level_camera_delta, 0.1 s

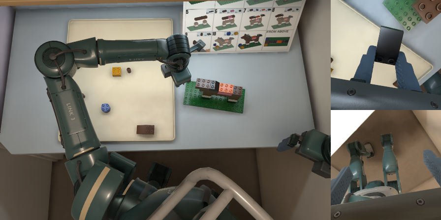R 318 652 69, 0 100 0, 89 0 -45, 110. L 33 882 358, 1 100 2, 40 1 -92, 31. Base. Camera 1028, 0 96 27, 100 0 0

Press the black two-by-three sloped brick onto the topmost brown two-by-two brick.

R500500500 L546473466499516500489
